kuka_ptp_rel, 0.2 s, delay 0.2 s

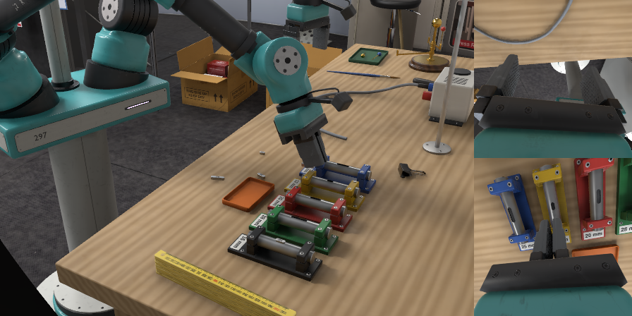R joints -25 65 76 -52 31 50, 799 82 71, 43 6 -90, 24 -97 5, 5. L joints 1 24 111 -28 48 19, 563 341 182, 0 0 -100, 0 -100 0, 94. Camera 1302 -602 517, -64 61 -47, 70 72 -1

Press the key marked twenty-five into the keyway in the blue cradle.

R: PTP_REL {A1 -1.26, A2 2.58, A3 -5.01, A4 1.96, A5 2.15, A6 -1.87}
R: GRIP(0.2)
